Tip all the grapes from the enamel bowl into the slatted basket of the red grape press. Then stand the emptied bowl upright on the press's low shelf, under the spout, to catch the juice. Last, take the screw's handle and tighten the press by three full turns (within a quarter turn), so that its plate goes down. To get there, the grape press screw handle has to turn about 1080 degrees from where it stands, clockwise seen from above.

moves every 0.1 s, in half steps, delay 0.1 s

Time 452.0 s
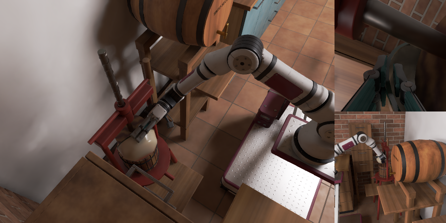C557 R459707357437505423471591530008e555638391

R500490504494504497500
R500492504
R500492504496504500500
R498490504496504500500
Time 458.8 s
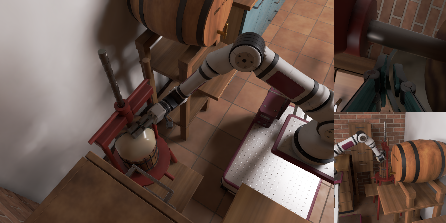C557 R458704358431501427477594523008e556637391

R529512475529482515500e501492492
R529512467531488517500
R530512457531494517500
R531512449531498517500
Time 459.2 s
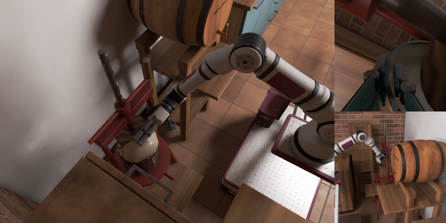C557 R463708351439511422463583541008e557633387

R531512445530502519500
R534514441532502519500
R532514439533504517500
R534516437533502517500
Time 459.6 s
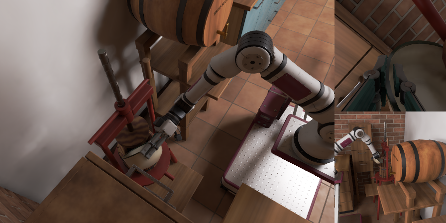C557 R470712339436521426453565560008e559625379

R544520442530498519500
R553526455528492519500
R563532472526484519500
R571538489522478518500
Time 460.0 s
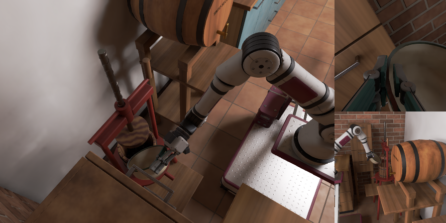C557 R480718327434528430443543570008e559622372

R576544501518472518500
R578544507517470516500
R577546513517470516500
R579550516517470516500
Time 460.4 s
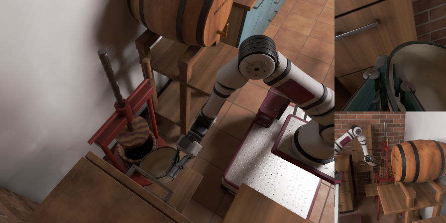C557 R496728328446531422425524562008e556626375

R579558516519474516500
R581566512521482516500
R576572505520498518500
R570578501520510518500
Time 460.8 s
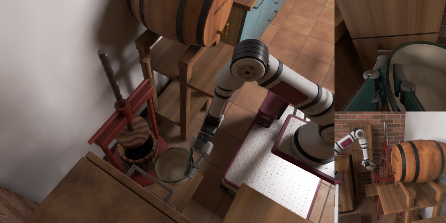C557 R515745330452537420415504553008e552635378

R564580498518520518500
R560584498517526516500
R554588499515526513500
R544594498513522513500
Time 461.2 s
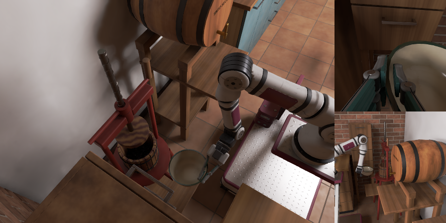C557 R527762330437539433424489565008e544656381

R531598495511516511500
R519602494507508507500
R507604493
R497602492
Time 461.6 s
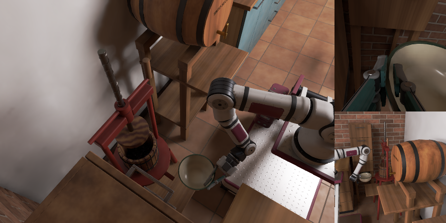C557 R532785329428538442432480570008e541685380

R484594494
R474584498
R458570500504500500500
R444560501
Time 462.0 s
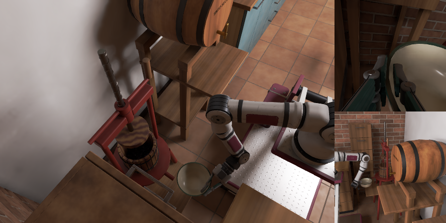C557 R526807328428538442432479570008e542702377

R433550504e505530490
R433544506504500502500e505528492
R443538503
R458532500
